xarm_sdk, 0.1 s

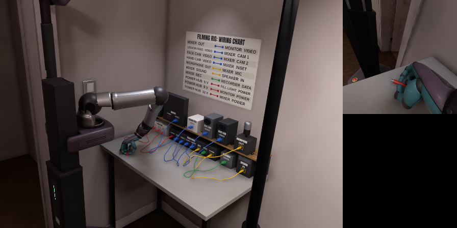R 322 58 -5, -30 -27 -91, -68 73 0, 0, tips 18 35 105, 19 55 107, 6 44 71, -10 40 64, -21 39 57. Base. Camera -597 -1245 858, 66 67 -34, 72 -69 5
arm.set_servo_cartesian([322.0, 57.7, -4.6, 180.0, -23.8, -137.1])
arm.set_gripper_position(0)
arm.move_thumb(18.1, 35.2, 105.4)
arm.move_index(19.1, 54.7, 107.2)
arm.move_middle(6.2, 43.8, 71.2)
arm.move_ring(-10.3, 40.0, 63.7)
arm.move_little(-21.1, 39.2, 57.5)
base.move(0.0, 0.0, 0.0)

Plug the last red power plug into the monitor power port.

arm.set_servo_cartesian([322.1, 57.9, -5.6, 180.0, -23.8, -137.1])
arm.move_thumb(22.1, 60.2, 87.4)
arm.move_index(25.1, 31.7, 87.2)
arm.move_middle(6.2, 43.8, 68.9)
arm.move_ring(-10.3, 40.0, 61.3)
arm.move_little(-20.1, 39.2, 54.5)
